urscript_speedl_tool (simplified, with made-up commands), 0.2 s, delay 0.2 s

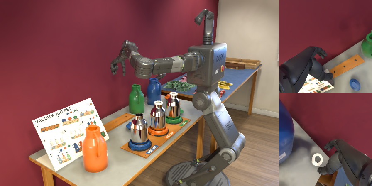R 134 732 2235, 1 100 0, -93 1 36, 74, tips 15 2 124, 23 91 126, 6 91 125, -10 40 66, -21 39 60. L -150 409 1603, 0 100 1, 81 1 -59, 67, tips 15 -6 124, 24 -88 125, 6 -88 125, -10 -41 66, -22 -39 60. Base. Camera 811, -1 33 94, 100 2 0

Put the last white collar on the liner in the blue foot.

right: speedl(in_tool([0.001, -0.002, 0.001, 0.00, 0.00, 0.00]), a=5)
right: rq_move(58)
right: set_thumb([0.000, 0.000, 0.000])
right: set_index([0.000, 0.000, 0.000])
right: set_middle([0.000, 0.000, 0.000])
right: set_ring([0.000, 0.000, 0.000])
right: set_little([0.000, 0.000, 0.000])
left: speedl(in_tool([0.000, 0.000, 0.000, 0.00, 0.00, 0.00]), a=5)
left: rq_move(78)
left: set_thumb([0.000, 0.000, 0.000])
left: set_index([0.000, 0.000, 0.000])
left: set_middle([0.000, 0.000, 0.000])
left: set_ring([0.000, 0.000, 0.000])
left: set_little([0.000, 0.000, 0.000])
set_base([0.000, 0.000, 0.00])
